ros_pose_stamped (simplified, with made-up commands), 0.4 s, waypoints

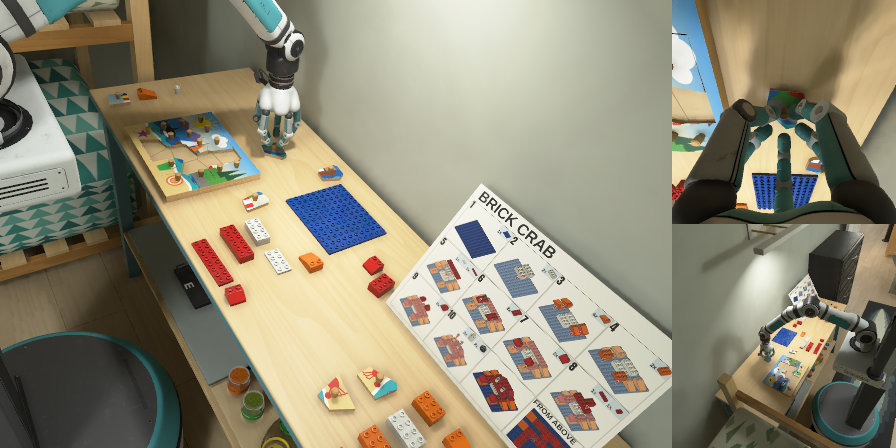R 676 177 51, 0 -1 -100, 61 -79 0, 28, tips 0 -21 147, 21 -6 147, 13 18 147, -13 18 147, -22 -7 147. Base. Camera 68 -768 792, 51 55 -67, 81 -56 16
pose: {position: {x: 0.6756, y: 0.1769, z: 0.0506}, orientation: {x: 0.946, y: 0.324, z: -0.002, w: 0.002}}
gripper: {position: 0.0278}
thumb: {thumb_x: 0.0000, thumb_y: -0.0207, thumb_z: 0.1467}
index: {index_x: 0.0207, index_y: -0.0065, index_z: 0.1471}
middle: {middle_x: 0.0134, middle_y: 0.0180, middle_z: 0.1469}
ring: {ring_x: -0.0131, ring_y: 0.0184, ring_z: 0.1468}
little: {little_x: -0.0223, little_y: -0.0069, little_z: 0.1466}
base: {forward: 0.0000, left: 0.0000, turn_left: 0.000}

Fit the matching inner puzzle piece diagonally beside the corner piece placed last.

pose: {position: {x: 0.6767, y: 0.1786, z: 0.0266}, orientation: {x: 0.946, y: 0.325, z: 0.000, w: 0.001}}
gripper: {position: 0.0114}
thumb: {thumb_x: 0.0000, thumb_y: -0.0125, thumb_z: 0.1467}
index: {index_x: 0.0113, index_y: -0.0033, index_z: 0.1472}
middle: {middle_x: 0.0081, middle_y: 0.0105, middle_z: 0.1471}
ring: {ring_x: -0.0084, ring_y: 0.0111, ring_z: 0.1469}
little: {little_x: -0.0144, little_y: -0.0044, little_z: 0.1467}
base: {forward: -0.0001, left: 0.0006, turn_left: 0.000}
